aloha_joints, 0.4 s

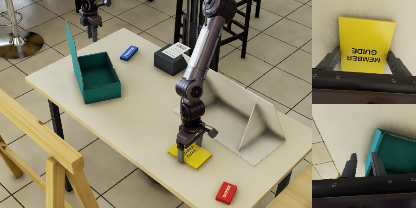R joints 71 41 -105 102 -66 -19 148, 398 -164 143, 0 0 -100, -1 100 0, 30. L joints 57 49 -116 41 -38 19 18, 429 541 13, -1 0 -100, 98 20 -1, 95. Torso joints 902. Base. Camera 1249 1397 1240, -47 -60 -65, -79 61 0
[0.999, 0.861, -2.026, 0.710, -0.658, 0.333, 0.311, 0.86, 1.245, 0.720, -1.830, 1.777, -1.147, -0.339, 2.578, 0.27, 0.902, 0.000, 0.000, 0.000]

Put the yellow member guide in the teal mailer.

[1.031, 0.903, -2.020, 0.779, -0.680, 0.302, 0.308, 0.81, 1.245, 0.720, -1.830, 1.777, -1.148, -0.339, 2.579, 0.27, 0.902, 0.000, 0.000, 0.000]
